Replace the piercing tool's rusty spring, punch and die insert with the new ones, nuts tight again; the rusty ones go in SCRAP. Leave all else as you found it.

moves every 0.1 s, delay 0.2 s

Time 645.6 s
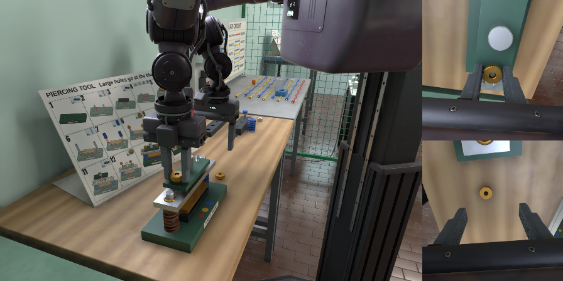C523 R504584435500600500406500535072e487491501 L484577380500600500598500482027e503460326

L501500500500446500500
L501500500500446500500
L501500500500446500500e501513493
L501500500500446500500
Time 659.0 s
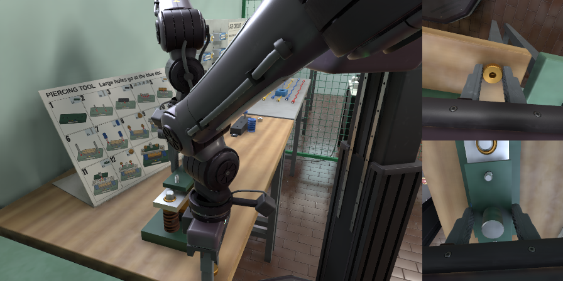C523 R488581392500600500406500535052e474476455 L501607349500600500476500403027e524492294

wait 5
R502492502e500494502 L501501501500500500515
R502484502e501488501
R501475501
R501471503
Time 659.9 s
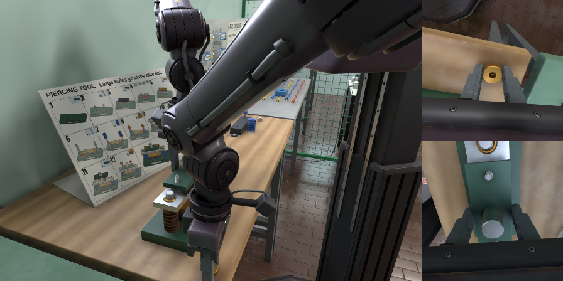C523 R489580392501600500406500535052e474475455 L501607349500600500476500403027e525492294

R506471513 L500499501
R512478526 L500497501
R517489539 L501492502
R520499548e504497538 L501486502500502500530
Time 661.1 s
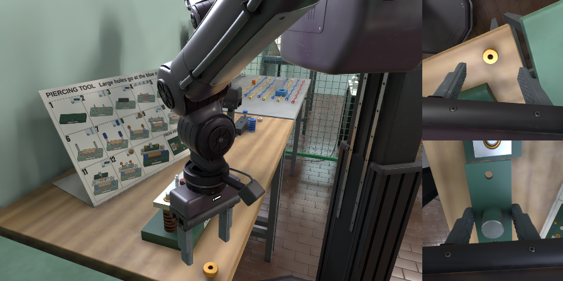C523 R506576436500600500406500535052e483472496 L499593349500600500419500441072e524482293

R518531539e557528551 L497484500500548500500e502496496
R516535535e553518537 L497486499500542500500
R511533525e535511520 L499492499500525500500
R506528514e517510508
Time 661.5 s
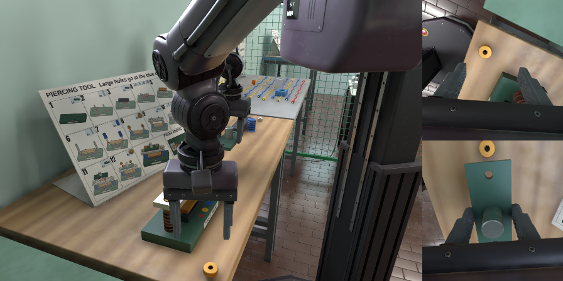C523 R515589454500600499407500535052e504487521 L497586350500600500401500513072e525477292

R502515505e506507501 L500500499500501500500
R501503500e502502499
Re501499499 L501500499
hold
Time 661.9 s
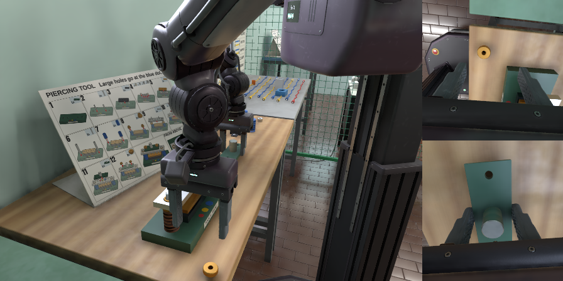C523 R518602462500600500406500535052e514491527 L497584350500600500406500535072e525476293

hold
hold
hold
R501497498
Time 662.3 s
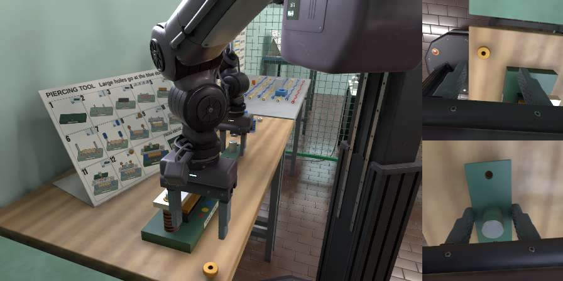C523 R518602462500600500406500535052e515491527 L497584349500600500406500535072e525476293

R501498497
hold
hold
hold
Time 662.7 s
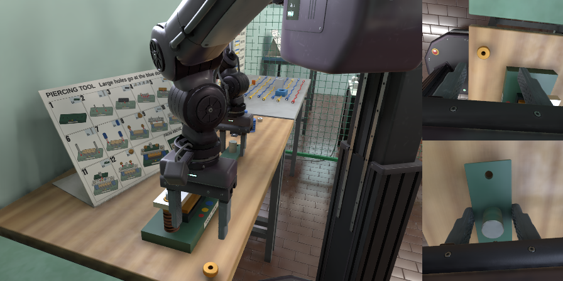C523 R518602461500600500406500535052e514492527 L497584349500600500406500535072e525476293

R501505500
R501512500501500500500
R501511500
R501506499
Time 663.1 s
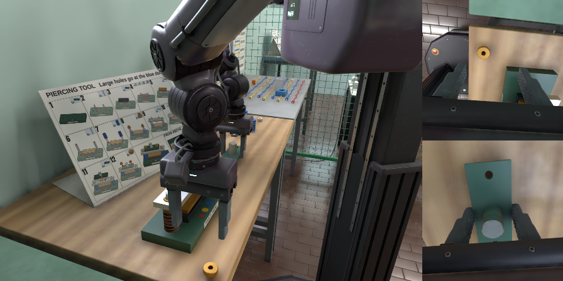C523 R518604462500600500406500535052e513492527 L497584349500600500406500535072e525476293

R501501500
hold
hold
hold
R501500499500500500514
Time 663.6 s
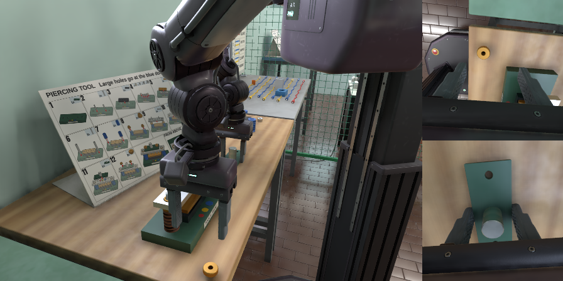C523 R518607462500600501406500535052e511494525 L497584349500600500406500534072e525476293

hold
hold
hold
hold
hold
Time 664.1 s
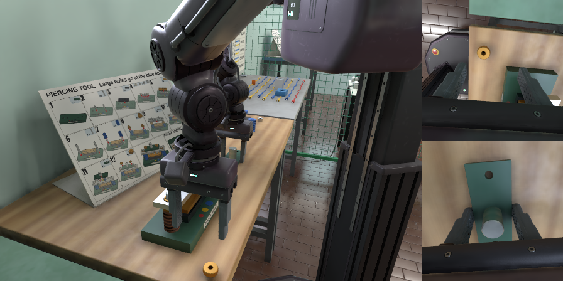C523 R518607461500600500407500536060e511494525 L497584349500600500406500534072e525476293

R501498501
R501493501
R501487500
R501480500
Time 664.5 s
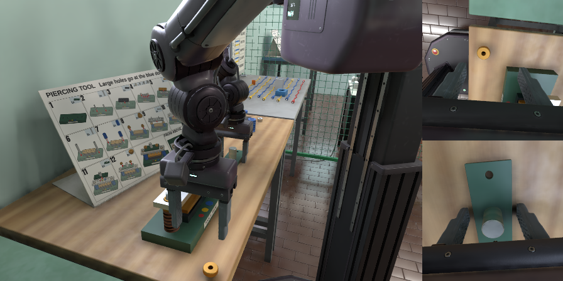C523 R518607462501600501406500535066e511494525 L497584349500600500406500534072e525476293

R501475499500500501474
R500473498
R499474495500500500500
R494475483
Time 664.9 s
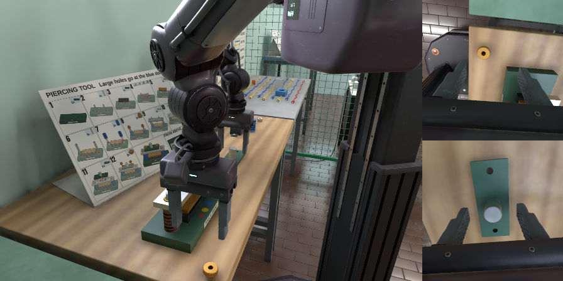C523 R518597461500600500406500535066e515491527 L497584349500600500406500534072e525476293

R488476471
R484477462e447503461
R483479457e446500452
R483480456e449488448
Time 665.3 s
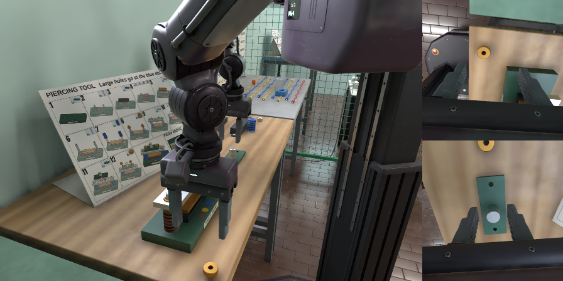C523 R514586452500600500406500535040e507491523 L497584349500600500406500534072e525476293

R484480456e455476445
R483481456e464470445
R483483456e474469447
R482483456e482471451
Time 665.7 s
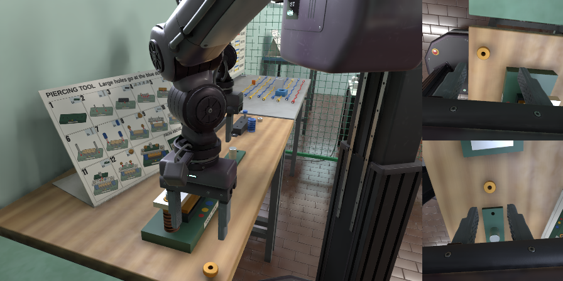C523 R505577433500600500406500535040e485485500 L497584349500600500406500535072e524475293

R482484456e488481459
R482486455499499500500e492489462
R482489456e495484461
R485494464e498486465
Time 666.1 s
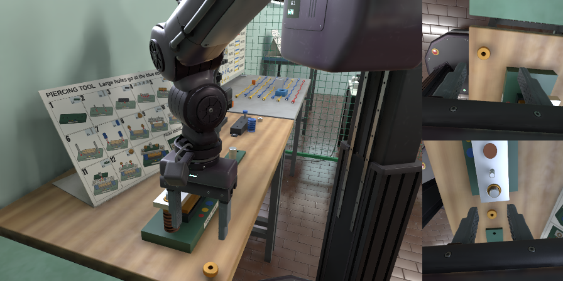C523 R496570410500600500406500535040e475473474 L497584349500600500406500535072e524475293

R489498473500500500500
R495500486
R499500497
hold
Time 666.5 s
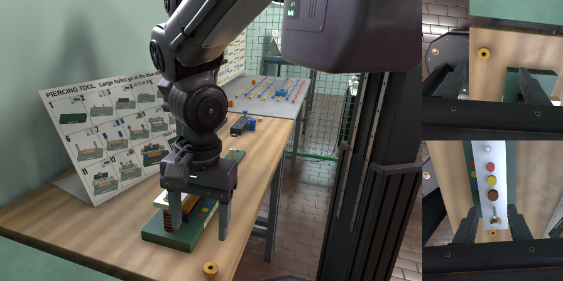C523 R491568397500600501406500535040e475469462 L497584349500600500406500534072e525475293

hold
hold
hold
hold
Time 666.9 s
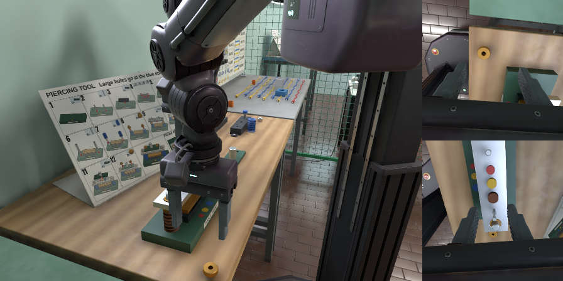C523 R491568397500600500406500535040e475469462 L497584349500600500406500535072e525475293

R501500502
hold
hold
hold
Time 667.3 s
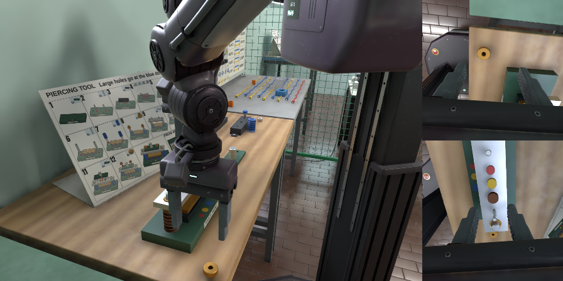C523 R491569398500600500406500535040e475469462 L497584349500600500406500534072e525475293

R501511502
R501522502
R501526501
R501525500
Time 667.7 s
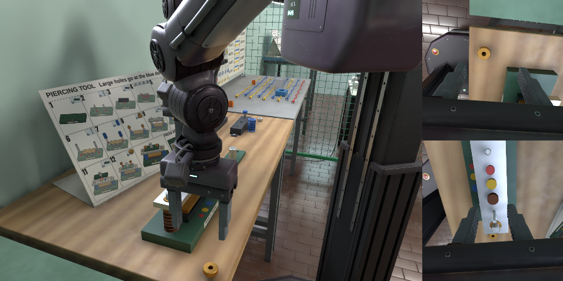C523 R491572398500600501406500535040e475471462 L497584349500600500406500534072e525475293

R501520501
R501513501499500500460
R501506502
hold
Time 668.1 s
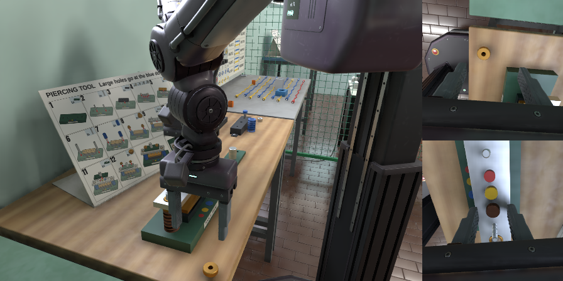C523 R491582398500600500406500535040e474477460 L497584349500600500406500534072e525475293

R500499500500500501500
R501499500
hold
hold
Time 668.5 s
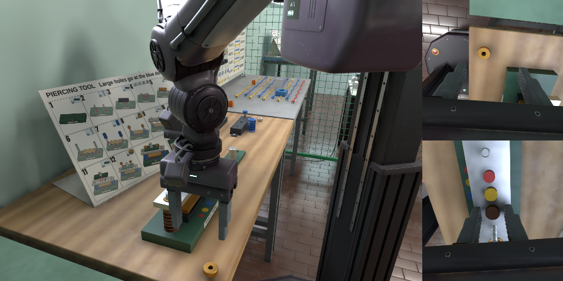C523 R490583398500600500406500535024e474479460 L497584349500600500406500535072e525475293

hold
hold
R501497501e500494500 L501497501
R501491501e500489499 L501491501e500494500
R501483501e500485500 L501483501e501487499
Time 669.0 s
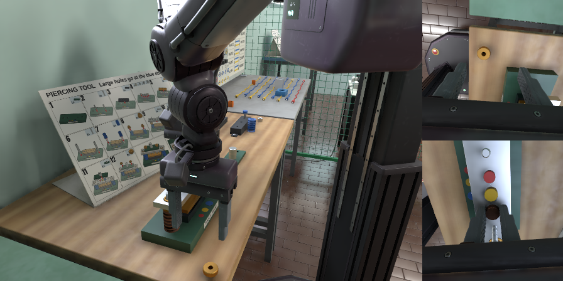C523 R491583398500600500406500535019e474479460 L497584349500600500406500534072e525475293

R501476501e500480501 L501476501e501480499
R501475501e500478501 L501475501e500478500
R501479501e500480500 L501479501e499481501
R501483501e500484500 L501483501e499483500
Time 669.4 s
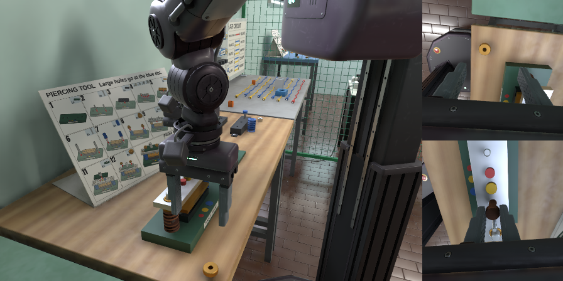C523 R491575398500600500406500535019e474472460 L497575349500600500406500535072e525470292

R501482501e500483500 L500482501e498482500
R500482501e500481499 L500482501e498481501
R501487501e500484498 L501487501e497484502
R501494501
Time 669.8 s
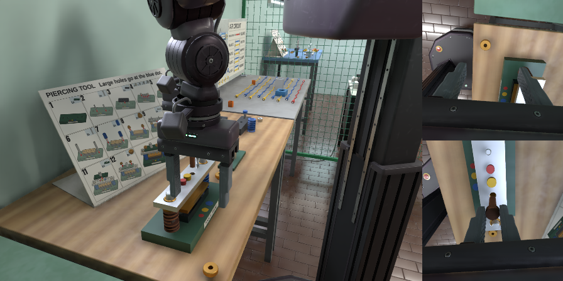C523 R490566398500600500406500535019e474463460 L497567349500600500406500534072e525461292

hold
hold
hold
L501498501
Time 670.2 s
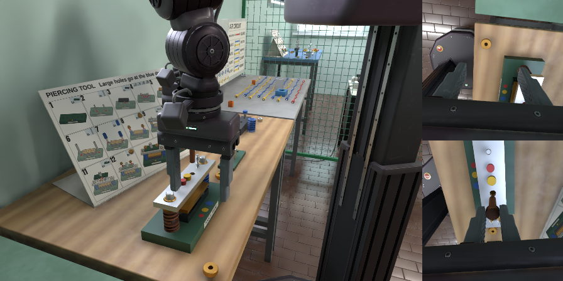C523 R490564398500600500406500535019e474459460 L497565349500600500406500534072e525457293

R501495503 L501498505
R501485509 L498498517
R501477518 L496498530
R499478535 L494499540
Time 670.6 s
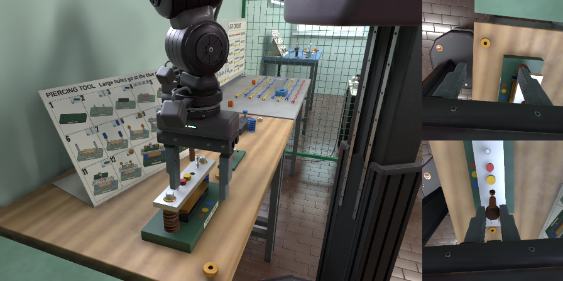C523 R490563398500600500406500535019e474459460 L497565350500600500406500534072e524457293

R498483549500500499500 L492499547
R499488554e513488553 L492499550e470505538
R499492555e518489554 L493501549e473505541
R499494555e523494554 L493502547e476507540
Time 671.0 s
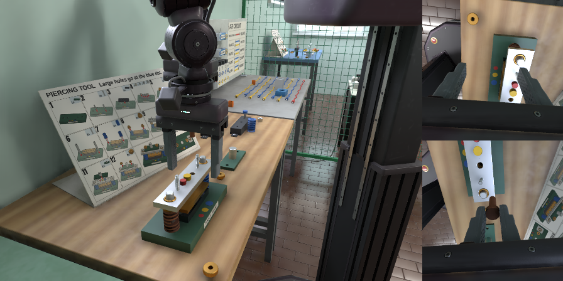C523 R489554415500600500406500535019e476453476 L493565368500600500406500535072e513460304

R499496554e529497555 L493505543
R499497554 L495509533
R499498554 L497509522
R499499553e549517550 L499505510
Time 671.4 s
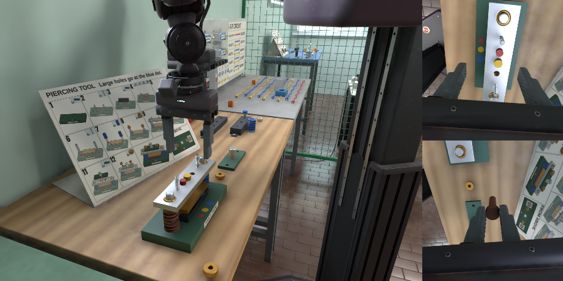C523 R488552443500600499406501535019e491450508 L489568390500600500406501534072e501464326

R499500553501501500500e553519544
R499501553
R499501553
R500502554
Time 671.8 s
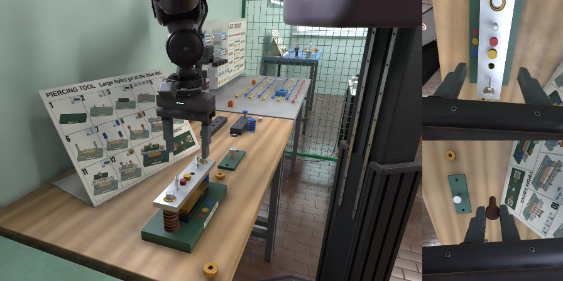C523 R487552464501600499406501535019e509455525 L488569393500600500406500534072e500466328

R499503554
R499503554e543509509 L501499500
R499503554e535502505
R499505553e528497503
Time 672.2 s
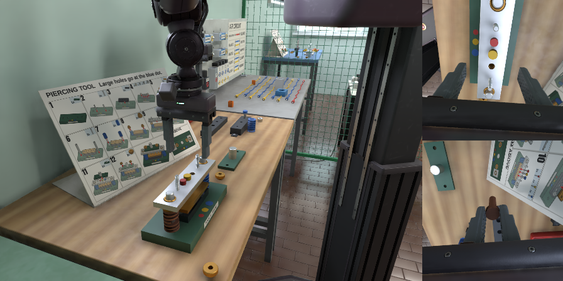C523 R487554488501600499406501535019e535463536 L489569393500600500406500534072e500466328

R498505553e520496501
R498505553
R498506553501501501500
R499507553
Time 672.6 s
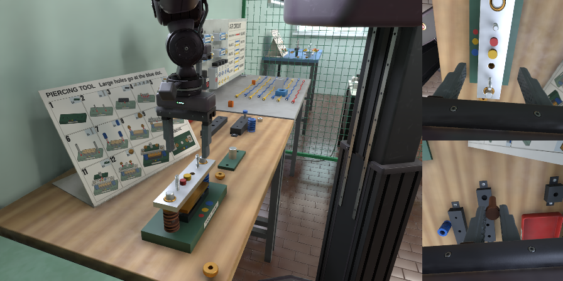C523 R485556512501600500406501535019e549463537 L489569393500600500406500534072e500466328

R499508553
R499510552500500500500
R499510551e488502500
R499511551e485503500
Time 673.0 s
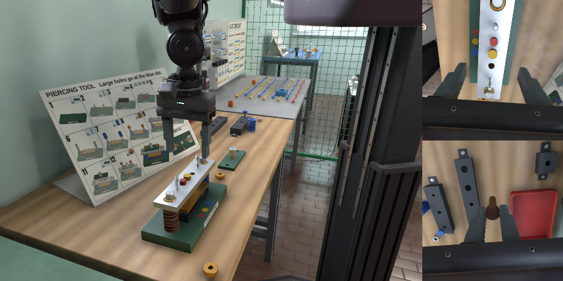C523 R484560537500600500407500536019e553462537 L489569393500600500406500535072e500466328

R498513551
R499516550
R499519549
R499523545501501501500
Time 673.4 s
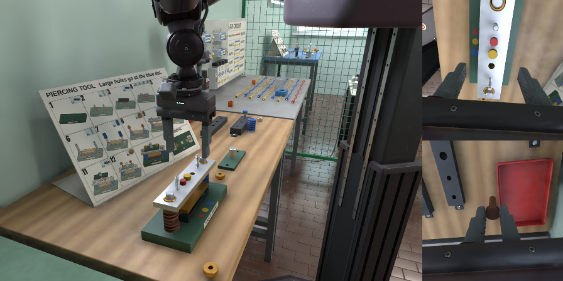C523 R483568563501600499407501536019e543462537 L489569393500600500406500535072e500466328

R499526540
R500527529
R501525517
R502514506
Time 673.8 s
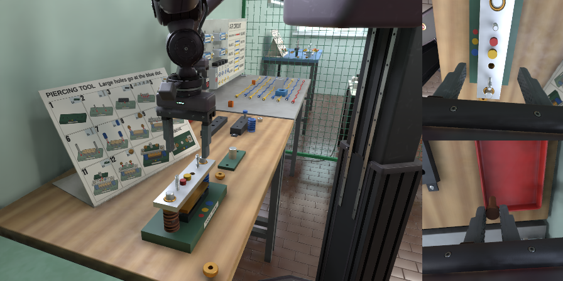C523 R482580581500600499407500537019e525466533 L488569393500600500406500535072e500466328

hold
R502498498
hold
hold
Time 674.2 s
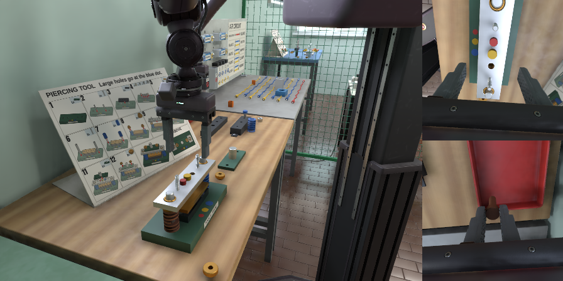C523 R482584583500600500407500537019e522469531 L489569393500600500406500534072e500466328

hold
R501498497
R502498496
hold
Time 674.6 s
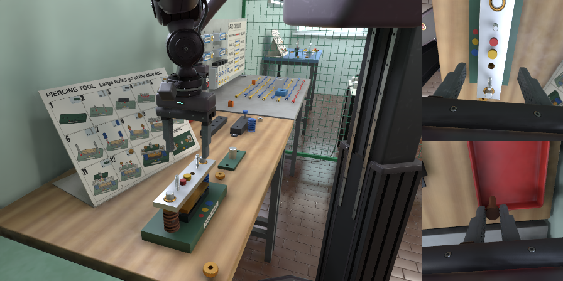C523 R482584582500600500407500537019e522469531 L488569393500600500406500534072e500466328

hold
hold
hold
R501508499 L501513498500501501500
R501518499 L501526498
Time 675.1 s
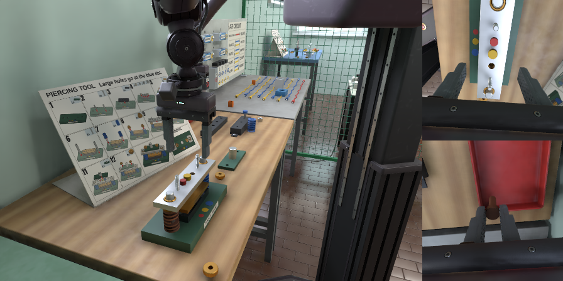C523 R482584582500600500407500537019e522468532 L489569393500600500406500534072e500466328

R501521499 L501532498
R501518499 L501531499
R502512498 L502524499e500512508
R502506498 L501515499500500500460
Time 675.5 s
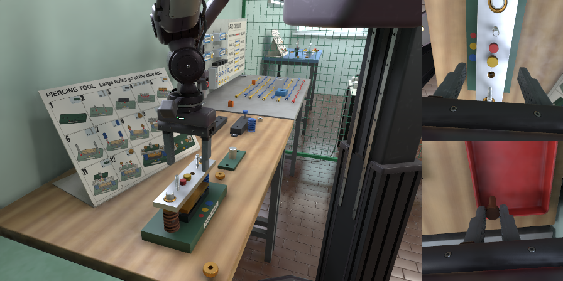C523 R482592582500600500407500537019e518475529 L488580392500600500406500535072e500474330

R502501499 L501507499500500500460
R502499499 L502501499501500500460
hold
hold
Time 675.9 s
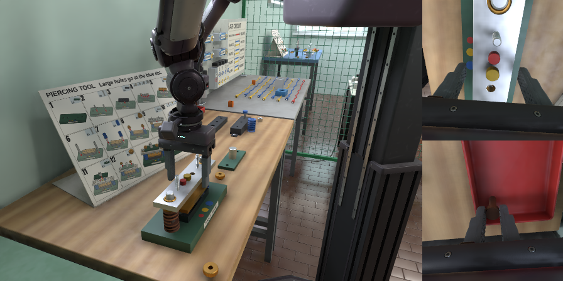C523 R482595582500600500407500537019e518477528 L488586392500600500406500535072e500475332

L501499500500500500460
L501499500500500501490
L501499500500500501490
L501500500499500500490
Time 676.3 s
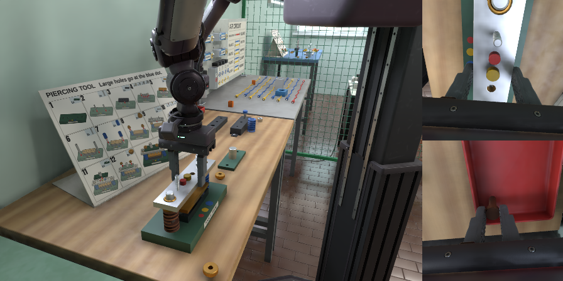C523 R482595582500600500407500537019e518477528 L489586392500600501406500535052e501475331

hold
hold
hold
R501499498500500500515 L501494500
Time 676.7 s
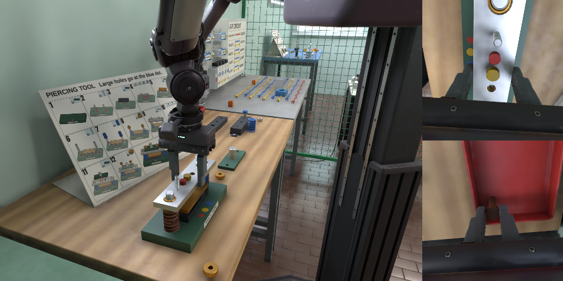C523 R482595582500600500407500537019e518477528 L489586392500600500406500535052e501475331

L501487499
L500477500
L500472500
L496472499
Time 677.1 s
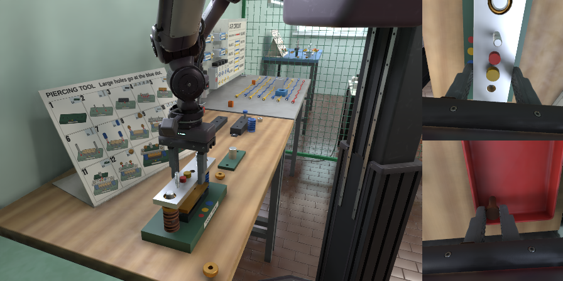C523 R482595582500600500407500537019e518477528 L489584392500600500406500535052e500475331

R502497499500500500522 L490478498
R502487499 L477491497
R503478496 L465504495e496500513
R507477484 L458512495e496505517
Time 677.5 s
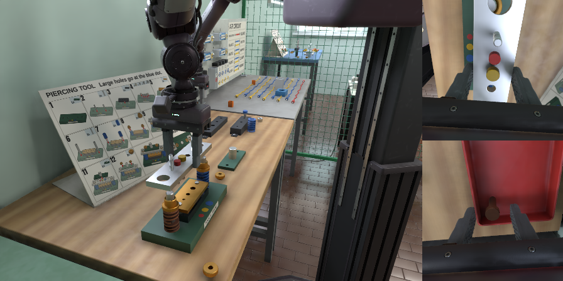C523 R482594582500600500407500537052e518477528 L485575392500600500406500535052e500469329

R512481469 L457516495501500501500e496510520
R516485458 L460520494e496513525
R517488452 L464522495e497517529
R516490450 L474522496e499519527
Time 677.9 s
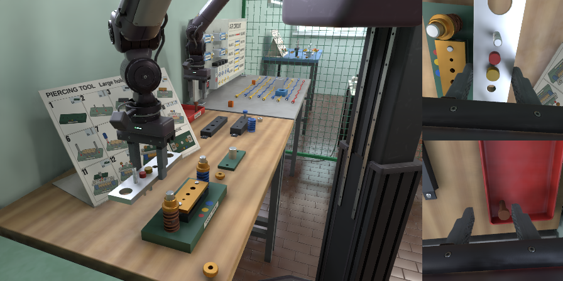C523 R486585570500600500407500537052e532464535 L463584390501600500407500536052e499473338

R515492449 L485520498e501518523
R514494449 L494510499e500510515
R513495449500499500500 Le500503508
R511495449
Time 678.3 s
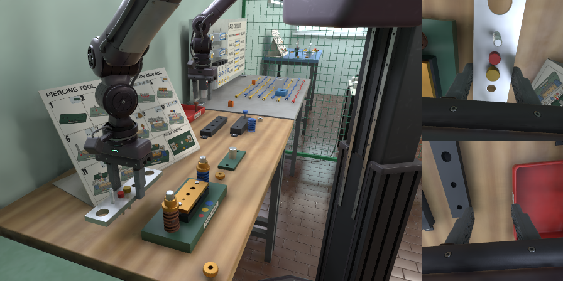C523 R492582551500600500407500537052e544460537 L455593389500600500407500535052e499479345

R510495448 L502496499
R509497448
R508497448
R506497448
